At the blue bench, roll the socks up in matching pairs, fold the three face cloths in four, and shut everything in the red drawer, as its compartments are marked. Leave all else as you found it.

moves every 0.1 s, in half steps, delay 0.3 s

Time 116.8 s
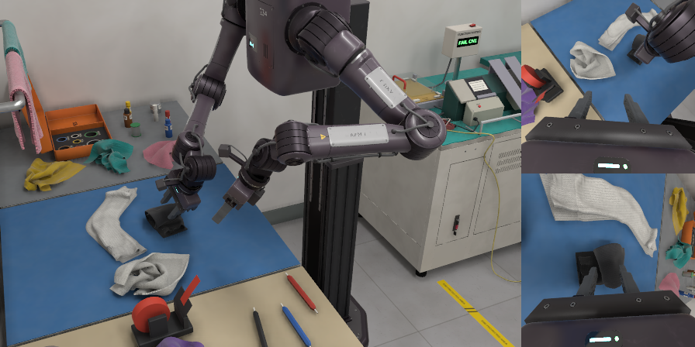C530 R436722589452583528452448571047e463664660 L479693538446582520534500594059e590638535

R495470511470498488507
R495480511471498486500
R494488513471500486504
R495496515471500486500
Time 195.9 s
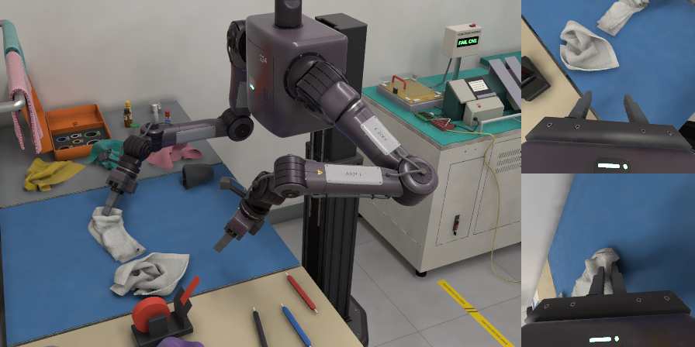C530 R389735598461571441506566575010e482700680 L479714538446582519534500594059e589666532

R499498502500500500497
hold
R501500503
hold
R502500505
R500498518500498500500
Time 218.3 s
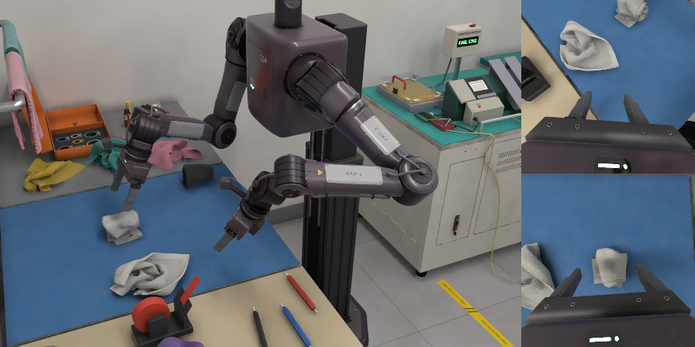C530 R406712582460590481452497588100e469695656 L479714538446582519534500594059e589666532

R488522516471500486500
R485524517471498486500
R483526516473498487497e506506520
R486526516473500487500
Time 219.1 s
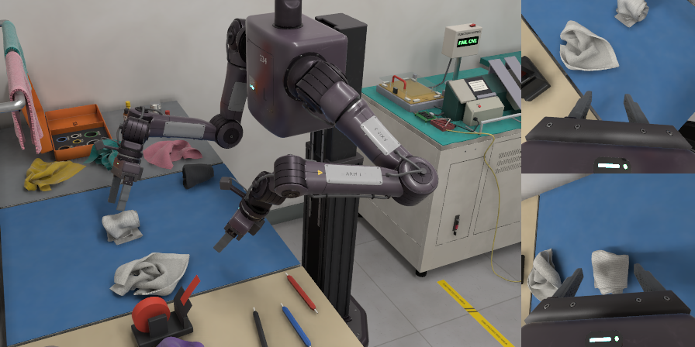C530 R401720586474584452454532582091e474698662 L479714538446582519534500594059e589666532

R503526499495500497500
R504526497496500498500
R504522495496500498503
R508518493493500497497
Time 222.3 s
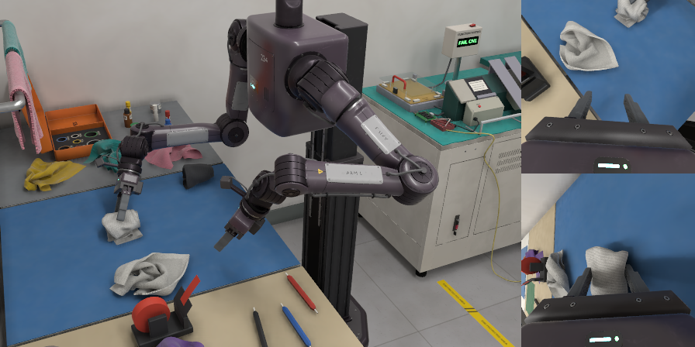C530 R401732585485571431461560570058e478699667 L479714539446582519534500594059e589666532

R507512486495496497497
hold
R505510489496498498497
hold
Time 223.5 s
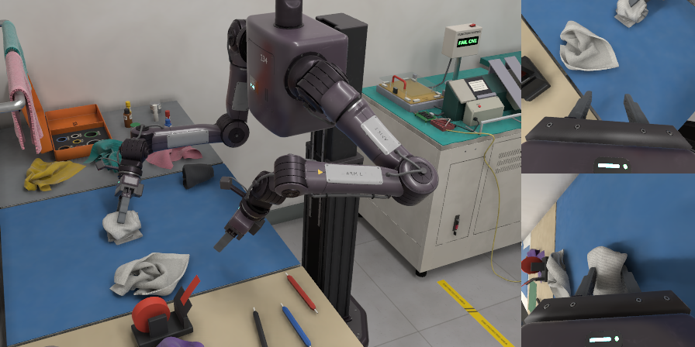C530 R402734584486570430461561569040e479699666 L479714538446582519534500594059e589666532

R501502498498500499497
hold
R502500501497500501497
hold
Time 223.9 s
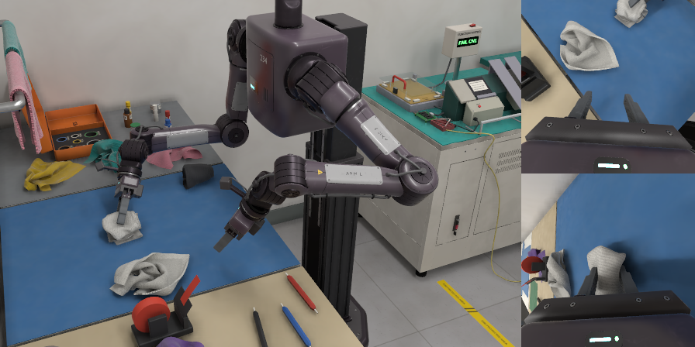C530 R402734584487570429461562568034e479699666 L479714538446582519534500594059e589666532

R502498501500500500497
hold
R499498502500500500497
hold
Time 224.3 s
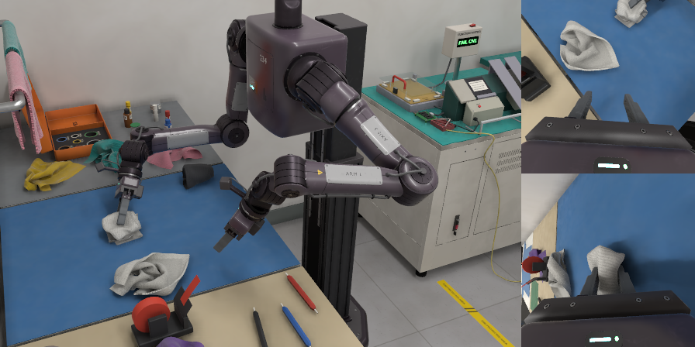C530 R402734583486569429461562568029e479699666 L479714538446582519534500594059e589666532

R501500503500500500497
hold
R501500503500500500497
hold
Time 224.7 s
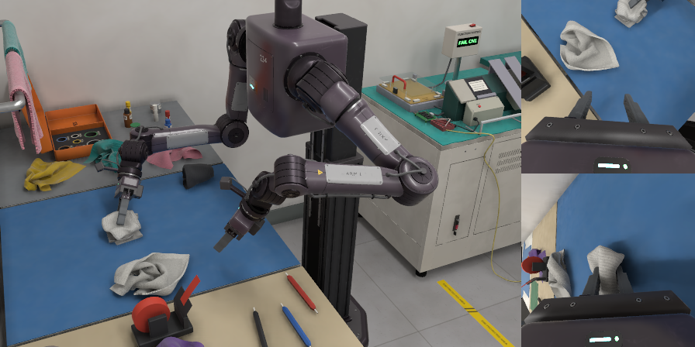C530 R402734583486569429461562568024e479699666 L479714538446582519534500594059e589666532

R499500502499500502497
hold
R502498501500500500497
hold
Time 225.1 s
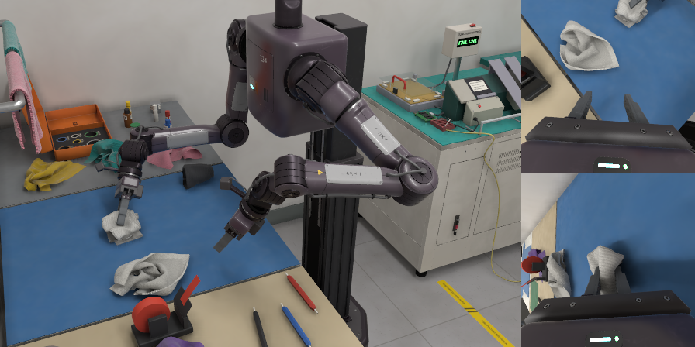C530 R402734583486569429461562568020e479699666 L479714538446582519534500594059e589666532

hold
hold
hold
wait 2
R500498500510500507500
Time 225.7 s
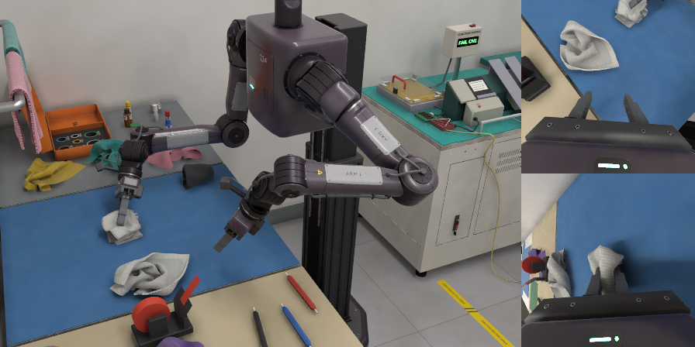C530 R402734583486569429461562568019e479699666 L479714538446582519534500594059e589666532

R501494498523500513500
R503490499526500515500
R504488497526500515500
R504490495525500516497
R504490495527500517500
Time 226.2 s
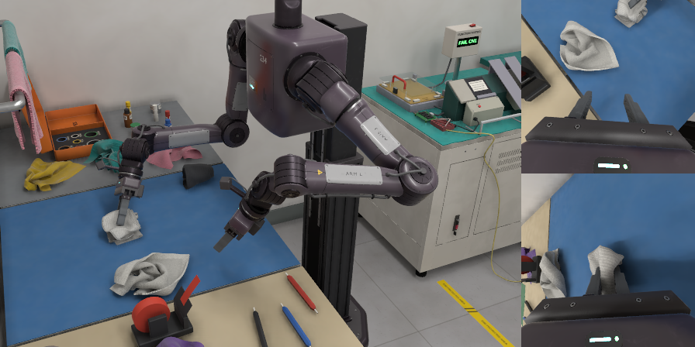C530 R402733583481577439457549576019e479699667 L479714538446582519534500594059e589666532

R505492494528500515500
R506494492528500515500
R506496492527500517500
R508498493529500518500
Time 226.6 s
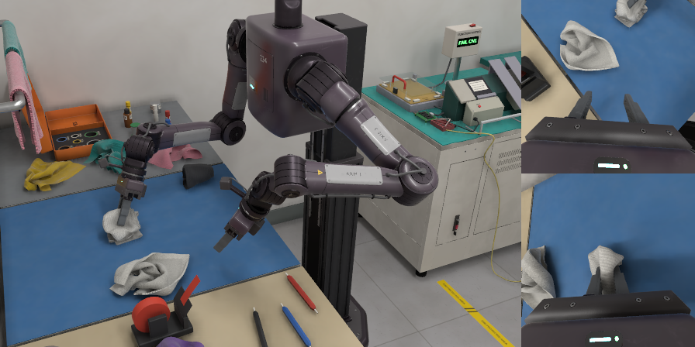C530 R403731581471585457452526584018e474699671 L479714538446582519534500594059e589666532

R509498491529500518500
R509496491530500516500
R509496491530500516500
R507498490527500517500
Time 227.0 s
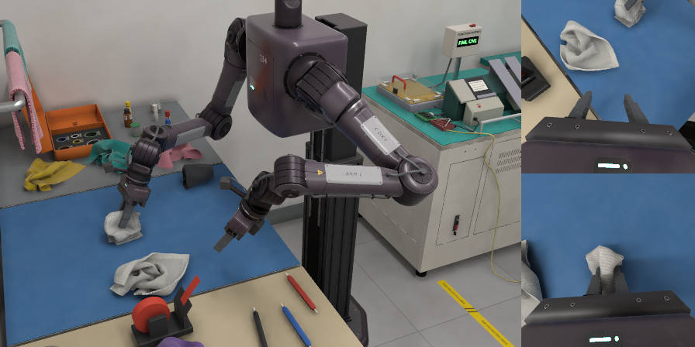C530 R405731579459588476450501587018e462694673 L479714538446582519534500594059e589666532

R507500490526500515500
R507502490524500514497
R505506489523498513500
R504508491523498513500
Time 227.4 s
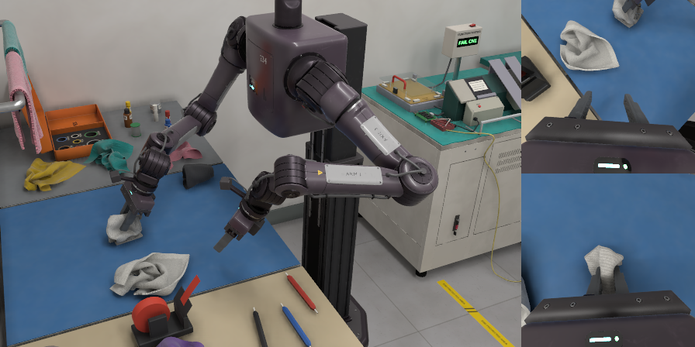C530 R406731576448586496452475584018e452689666 L479714538446582519534500594059e589666532

R503506493523500513500
R502504496521500512500
R500502500512500508500
hold
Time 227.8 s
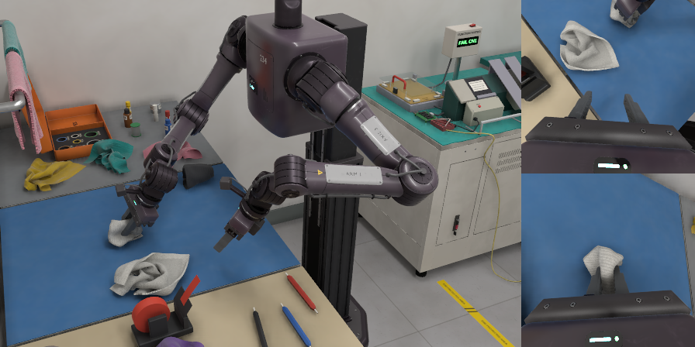C530 R407732574440579511455456578017e447684657 L479714538446582519534500594059e589666532

R501500503
hold
hold
hold
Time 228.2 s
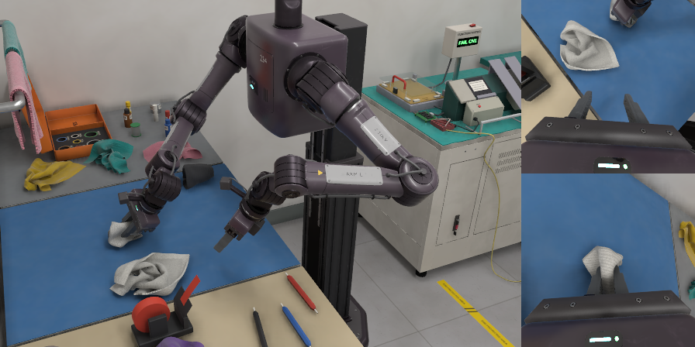C530 R407732574437576515457450575017e447682655 L479714538446582519534500594059e589666532

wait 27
R500496524500502500500
R501492549500504500500
R501492567500504500500
R503494574500504500500
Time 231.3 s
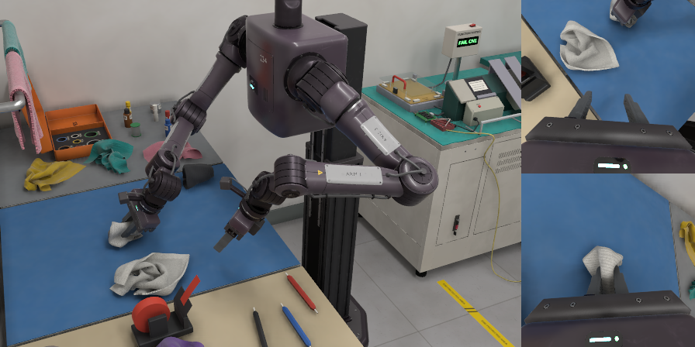C530 R407732574437576515457450575017e447682655 L479714538446582519534500594059e589666532

R505496582
R511498589502504501500
R515500600
R515500609500504500500
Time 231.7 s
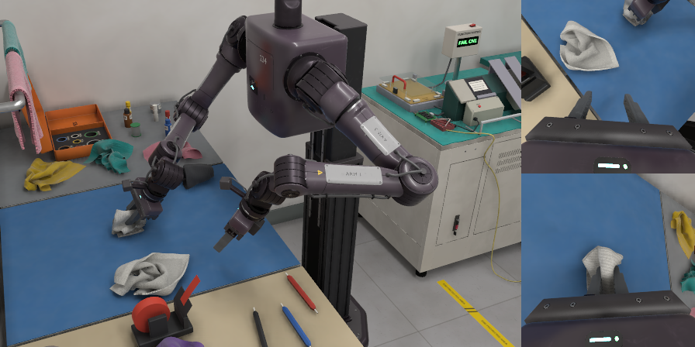C530 R408731591438577516459451577016e448686671 L479714538446582519534500594059e589666532

R518500612500504500500
R519500609
R519500600502504501500e523480586
R519500586e523478573
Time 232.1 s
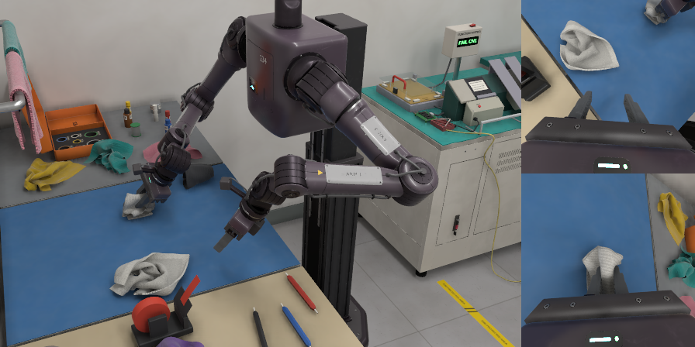C530 R411731614438577518461451578016e451686693 L479714538446582520534500594059e589666532

R517502563500504500500
R513502542502504501500
R512504517507502503500
R512506499514500507500
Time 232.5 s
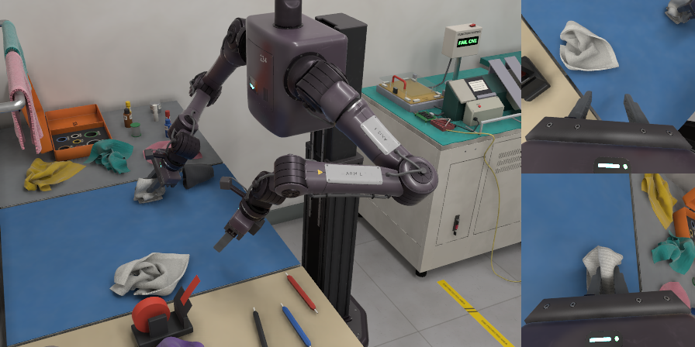C530 R415731631439577519462450578016e455682708 L479714538446582519534500594059e589666532

R511506490516500508500
R512504488516500508500
R508502493
hold
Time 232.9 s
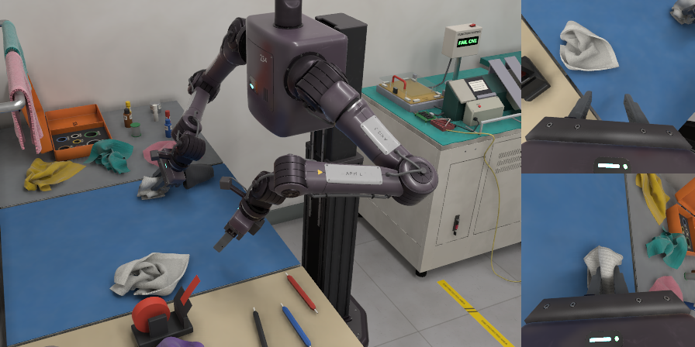C530 R418732633436572526466443574016e453680707 L479714538447582519534500594059e589666532

hold
hold
hold
R502502501
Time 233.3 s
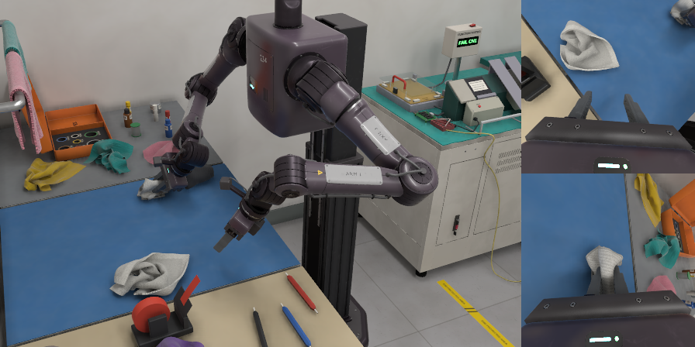C530 R418733632434570529467439572016e452681704 L479714538446582519534500594059e589666532

hold
R500500500
hold
hold
hold
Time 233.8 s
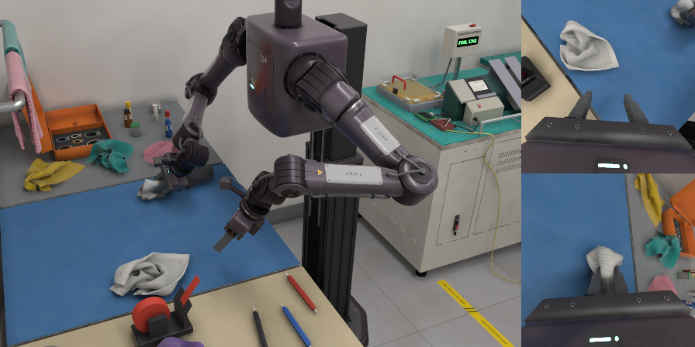C530 R418733632434570529467439572016e452681704 L479714538446582519534500594059e589666532

R501500503500500500496
R499498506500500500510
R498496508
R498496510500500500525
R498494508
R499492506500502500539
R503490499495502497500
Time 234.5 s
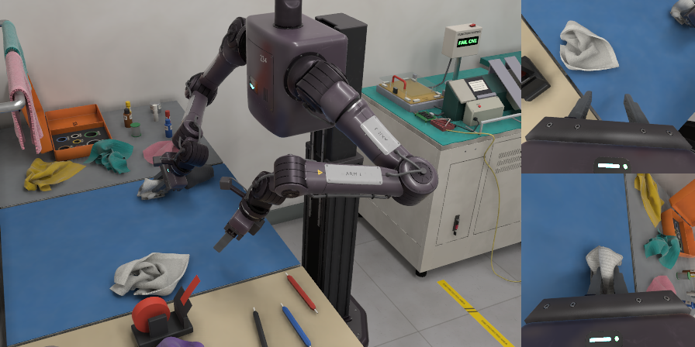C530 R418732633434570529467439572015e452681705 L479714538446582519534500594059e589666532

R505488489487500494529
R507482486484500492500
R509478485482500491504
R510474487478500490500
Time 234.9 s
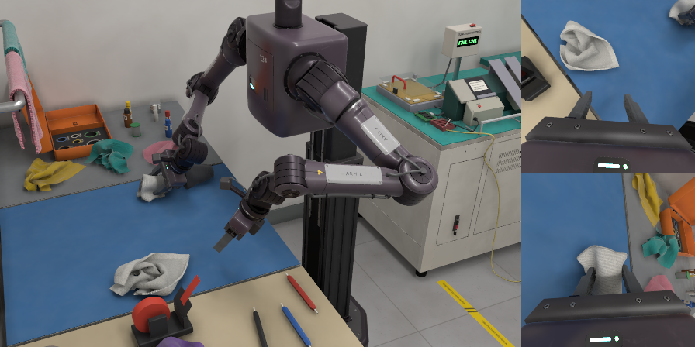C530 R418731633436572527466442574061e454681707 L479714538446582519534500594059e589666532

R511468490476500489503
R513462495474500490500
R514458498474498490500
R514458498475498488500
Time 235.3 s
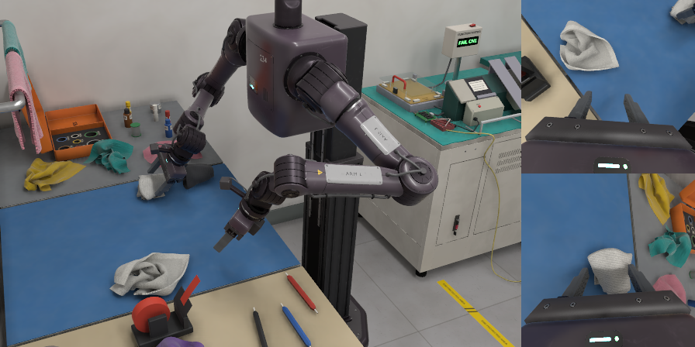C530 R420726629442580516462456582075e461684711 L479714538446582519534500594059e589666532

R514458498475500488504
R512464497474502490500
R510472498477502492500
R505484503487500494500
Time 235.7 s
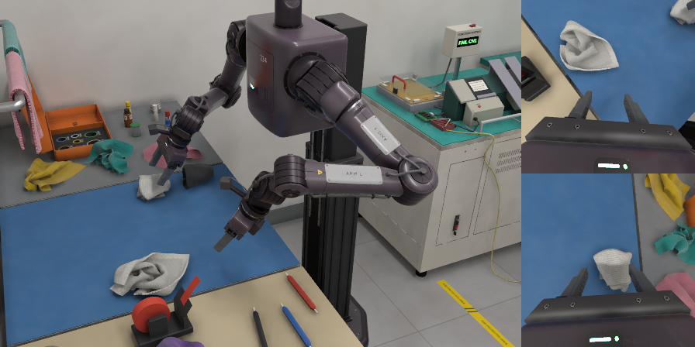C530 R423717628449586499458477588079e480689713 L479714538446582519534500594059e589666532

hold
hold
hold
hold
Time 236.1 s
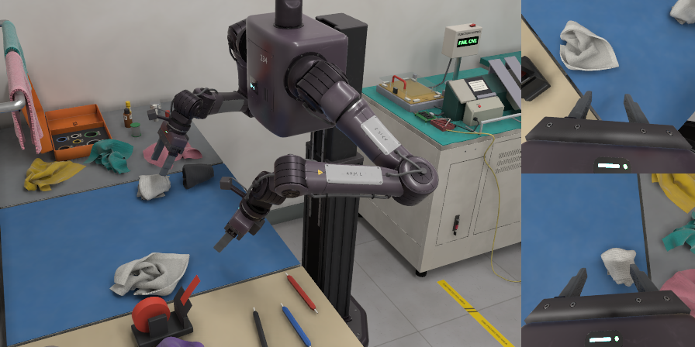C530 R425712628455588487458492590079e494693708 L479714538446582519534500594059e589666532

hold
hold
R501498503
hold
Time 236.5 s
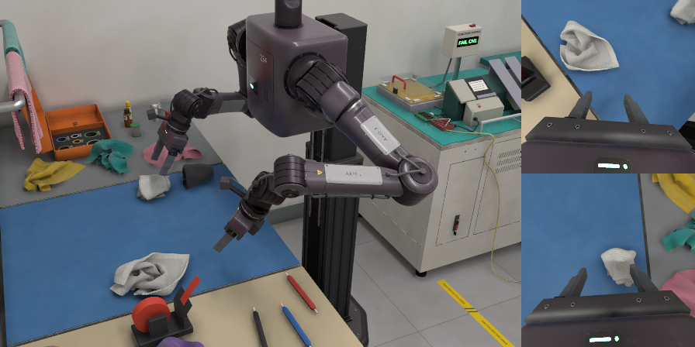C530 R425712628454588487458491590079e493693709 L479714538446582519534500594059e589666532

hold
R506498492501494503497 L496496498495514497497
R510498483505486504500 L492496494489528495495
R511500476505484504500 L488494492488532492500e459450423
R512502475505484504500 L486492491488532492500e456428415
R515500472505484504492 L487492490488532492500e450424423
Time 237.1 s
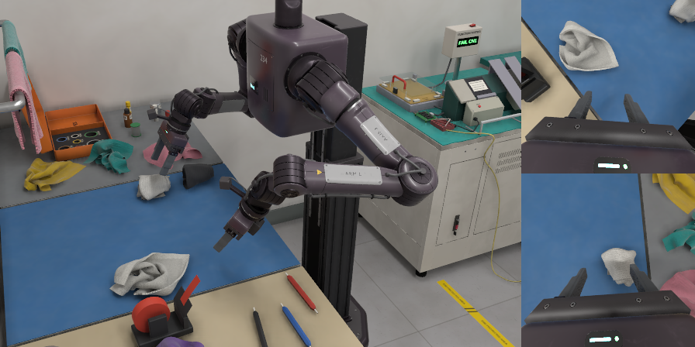C530 R425711627454588487455490589079e490692709 L479713538449583521541502591059e585664526

R516498470505484504487 L485492489488532492497e444432436
R515498474505486504500 L485490489490528493500e447436448
R514500476503488504500 L490492489492522494500e456458466
R514498476501490503497 L491492487491522496500e458496482
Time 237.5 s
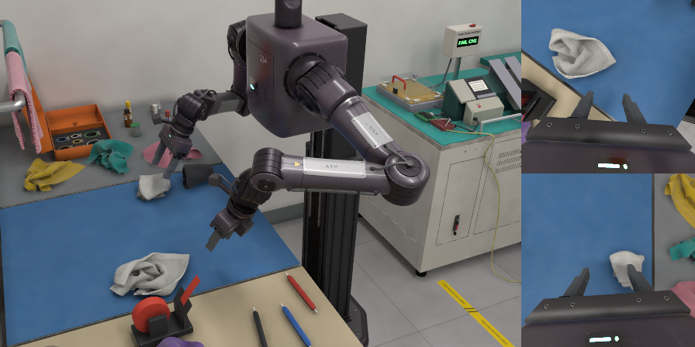C530 R428712620452587484445484582063e483692709 L475712535460588524563507578051e574648509

R516498470503488504500 L487490485489526495500e449536491
R519500465505484504496 L483488485488530492496e437546492
R517500464505484504500 L480490486488530492500e434526489
R518498467503486504496 L479490488490528493500e441496483
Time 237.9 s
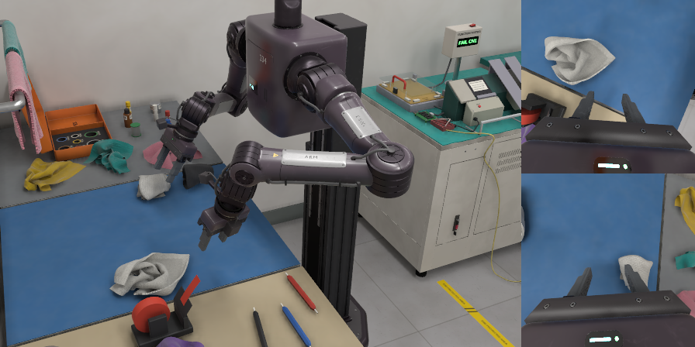C530 R431711614451586482438481576060e476692707 L472711532469592525576508564051e565646504

R517498468503488504500 L481490489489528495500e448472480
R517498468503488504500 L482488487489526495500e449460481
R520500467505486504496 L483490485490526493497e450458483
R519500465505486503500 L483492485490528493500e447456486
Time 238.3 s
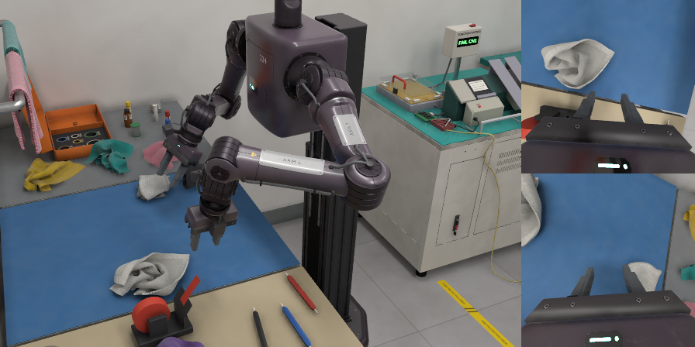C530 R434711606451585480431476568052e470692701 L468709528480595523589508544047e552646501

R517500464504486502496 L481492484488528492500e445456490
R520500463503486504500 L481492484487530494500e443456493
R521498461504484506496 L480492486487532494496e442456497
R521498461505484504500 L482494487486532491500e442460501
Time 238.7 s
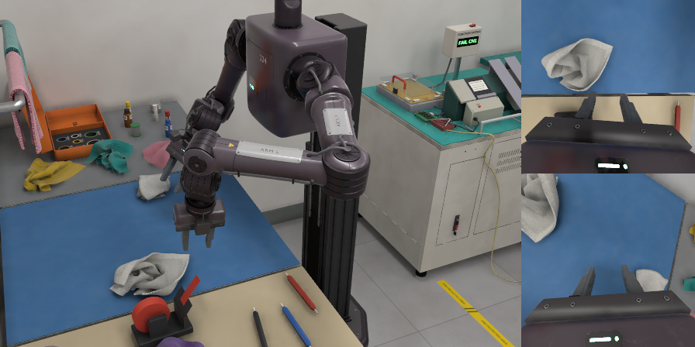C530 R438711599450584478426472561048e466693696 L464708525488597520596506527044e544639498

R520498463505484504500 L482496487488532492500e443464504
R520500463504486506500 L481498489491534496500e454466505
R519500460501486507500 L479500492494536499497e462466506
R521502457501486507500 L479502492496536500500e465466508
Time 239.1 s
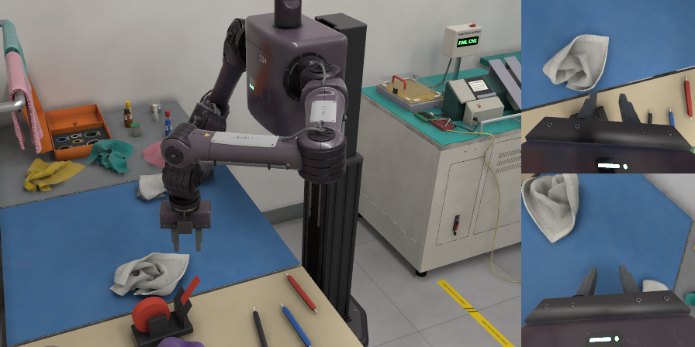C530 R442712588450583475420467549040e462693686 L459707521499599511600501499040e529627498

R522502453502486505497 L477500492497536501500e467466509
R521504450502486505500 L475502493496536503500e463466513
R522506449501486507500 L475504493496536503497e462468515
R519508449501486507500 L475506493496536500500e463484513
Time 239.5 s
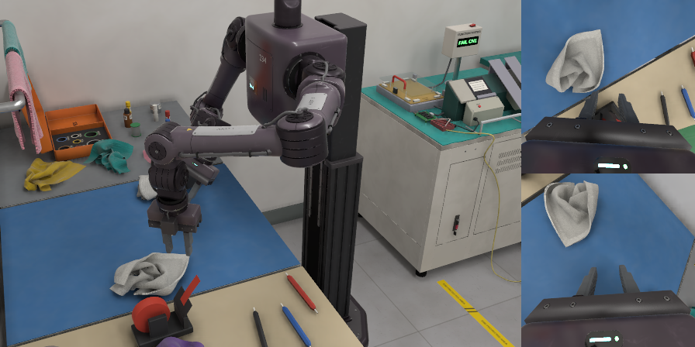C530 R446712579449581471417461540040e457692677 L454707518502600507596500472037e522620499

R520508448501486507500 L475506493496536500500e465492512
R519510449501486507500 L477510493497538501500e467494513
R519510451501486507500 L477510493497538501497e470498512
R519512451501486507500 L478510494496536500500
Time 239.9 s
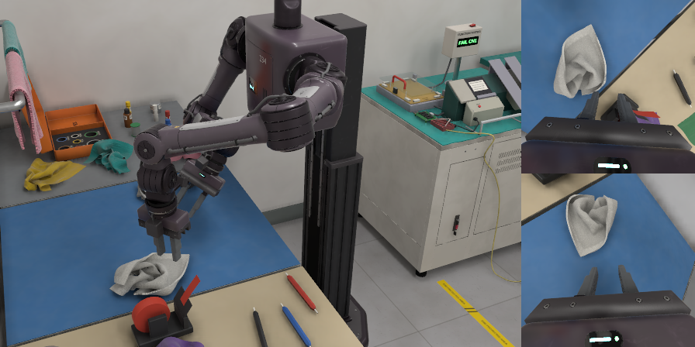C530 R451714567448579467415456530037e452689666 L448709516503600503584499446034e514615502

R517514455501486507500 L482512496496536500500
R513514459501486507500 L482514496496536503500
R511516463502484505497 L484514497496536503497
R508518469502484505500 L488514497496538500500
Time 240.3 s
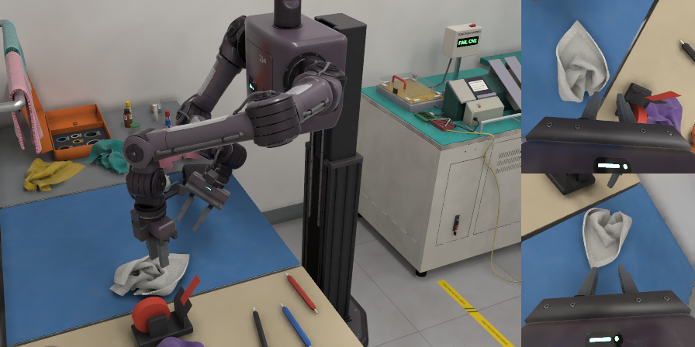C530 R455717555447576463415451520037e449684655 L443712514504600500565498424031e508615505

R506516474501486507500 L489516499496538500500
R504518482501486507500 L492518498497536501500
R501522489501488507500 L496520500497534501500
R494532495502492505500 L499528502497520501500
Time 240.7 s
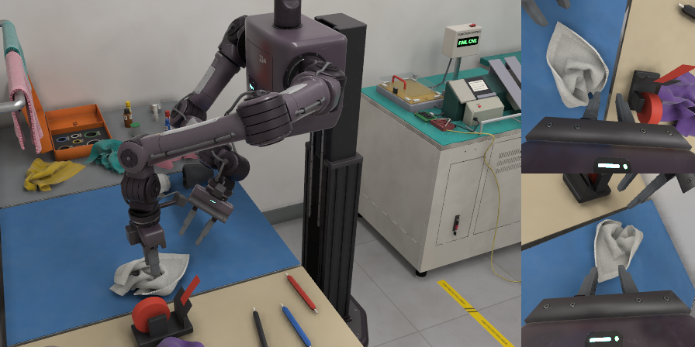C530 R457721547447574458416446510034e446679649 L440715513502600497541496409028e505615507

R487540498 L501538503499506502497
R485544504 L502542501500500500497
R487540505 L501538503500500500497
R492524503 L501522503500500500497
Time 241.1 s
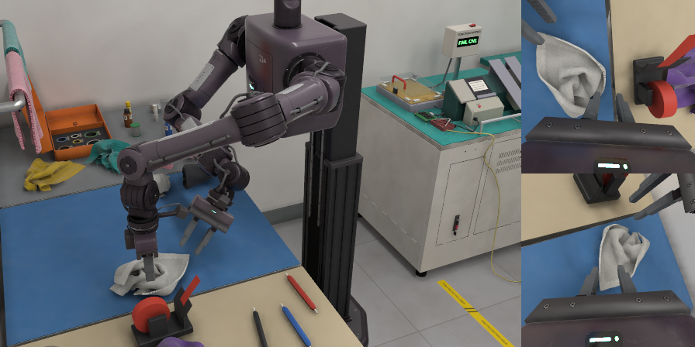C530 R456727544447572455419442503034e443675646 L439721512501600495522495403028e503618507

R498506504 L501506503
hold
hold
hold
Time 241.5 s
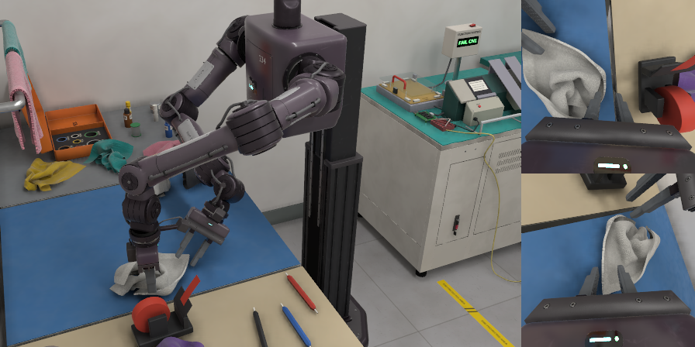C530 R453734544447572455418442503034e442674646 L438728512501600495522495403025e501621508

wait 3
L501496503
hold
L501496503
hold
hold
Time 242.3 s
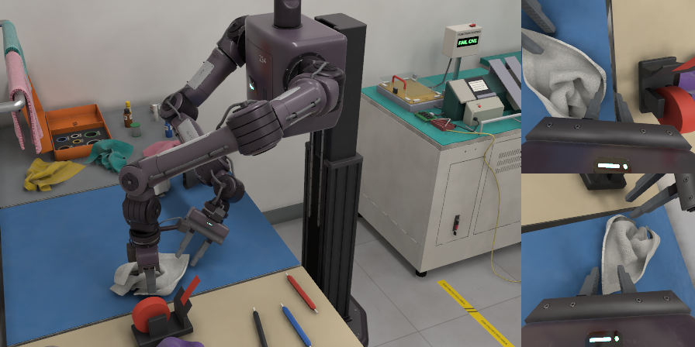C530 R453734544447572455418442503034e442674646 L439728512501600495522495403025e502621508

R492500503 L501510503
R483500503 L501522503e488508506
R474502503 L502528501
R472502502 L499528502
R472500502 L501526503
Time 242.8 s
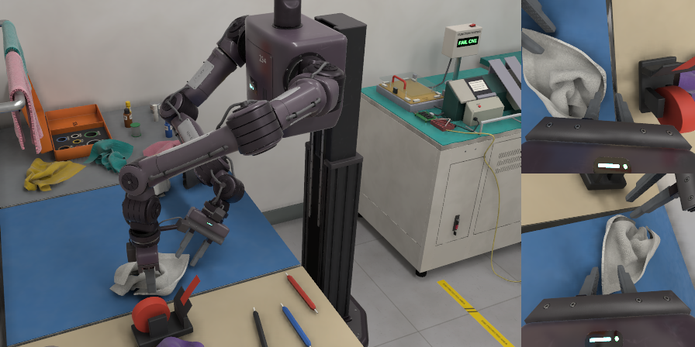C530 R452734544448572455418442503034e441674647 L439730512501600495522495403025e501621508

R479502501500502500490 L501520503499500502494
L501510503
R499506502499500502479 L501502507500500500486
R506508501 L499500511
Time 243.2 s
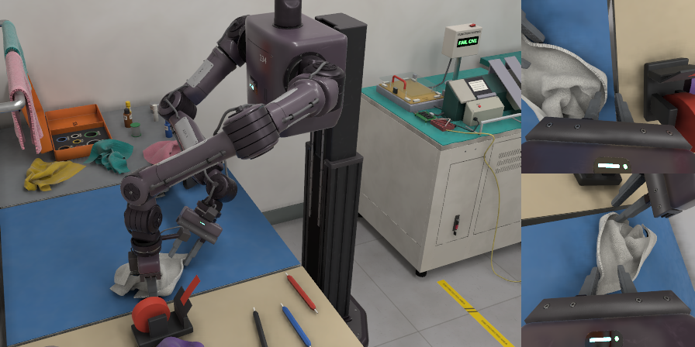C530 R447734545448573455418443503034e440673648 L439736512501600495522495403025e499624509

R511512501499500502473 L498500510500500500489
R509506500 L498498508
R510502502 L500496509
hold
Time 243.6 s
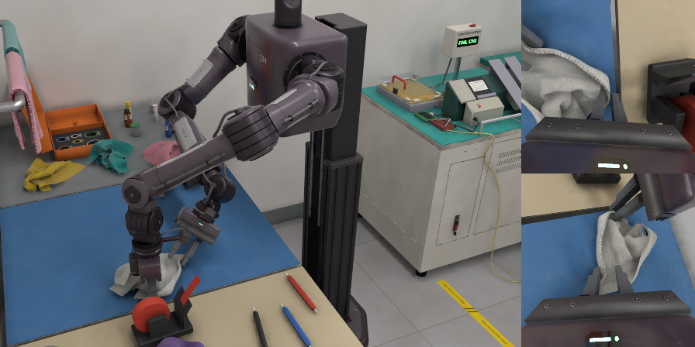C530 R448736545448572455418443503012e440673647 L438737514501600495522495403005e499625509

L500498504
hold
R506500501501500498495 L501498503500500500495
hold
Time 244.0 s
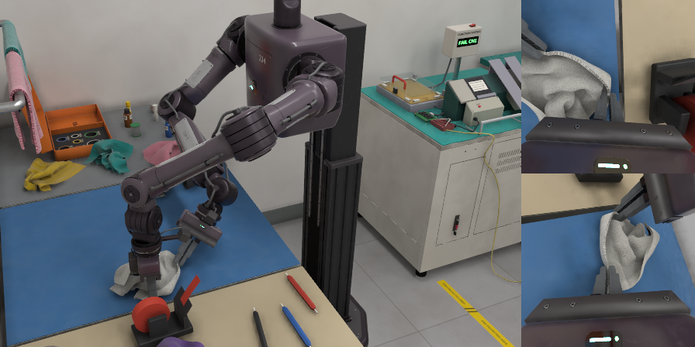C530 R448736544447572455419442504004e440672647 L438737515501600495522495403004e499625509

hold
hold
hold
hold
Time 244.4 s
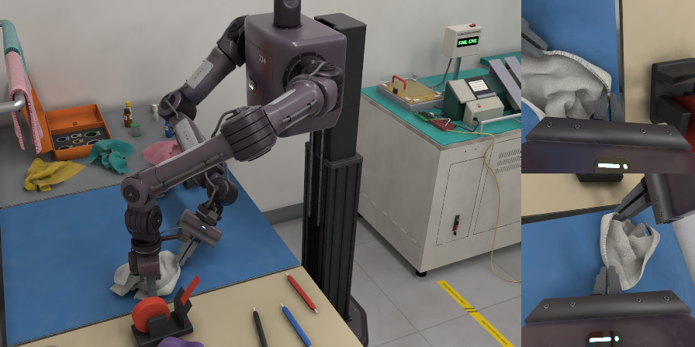C530 R449737544447572455418442503002e441673647 L438737515501600495522495403004e499625509

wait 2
R502482510500496500500 L505482509504486502500
R500464518500492500500 L508462517509472504500
R497452525500492500500 L511448523511466505500
R497448530500494500500 L513446524511466505500
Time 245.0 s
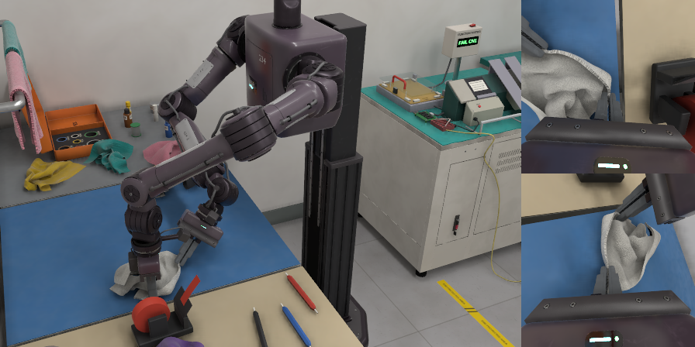C530 R449735545448572455418443502002e440673648 L438736515500600496526496404002e500624509

R495450529500494500500 L511448523511466505500
R494456526500492500500 L509456522512466503500
R493466523500492500500 L507464519509468504500
R492474523500492500500 L506472516507468508500
